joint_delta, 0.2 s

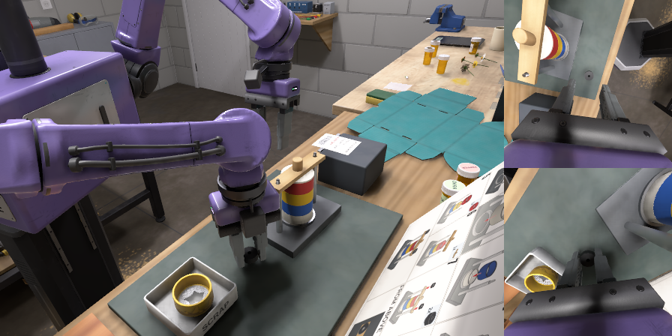R joints 118 24 61 94 90 87 -98, 508 -72 43, 0 1 -100, 75 67 1, 26. L joints 163 7 16 105 17 -68 109, 473 142 138, -1 -17 -99, -97 23 -3, 46. Torso joints 682. Base. Camera 685 -425 457, -35 77 -54, 92 38 -6

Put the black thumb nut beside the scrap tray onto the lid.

R544482520461525569365493 L541489473604422565437500
